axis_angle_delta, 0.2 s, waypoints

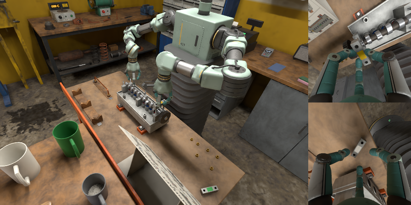R 305 -291 83, 0 0 -100, -50 86 0, 56, tips 0 -36 147, 32 18 147, -31 18 147. L 418 138 213, 0 -2 -100, 1 -100 2, 21, tips 0 22 147, 15 -9 146, -13 -10 145. Base. Camera 885 609 780, -50 -57 -65, -77 63 5

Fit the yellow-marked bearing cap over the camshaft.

right position: 0.1 0.3 -1.1; rotation: -0.37 -0.28 -0.88 0.2; gripper: 5.6; thumb: 0.0 0.0 0.0; index: 0.0 0.0 0.0; middle: 0.0 0.0 0.0
left position: 0.0 0.2 0.0; gripper: 0.7; thumb: 0.0 -0.8 -0.3; index: -0.1 0.5 -0.1; middle: 0.3 0.4 -0.1
base: 0.0 0.0 0.0
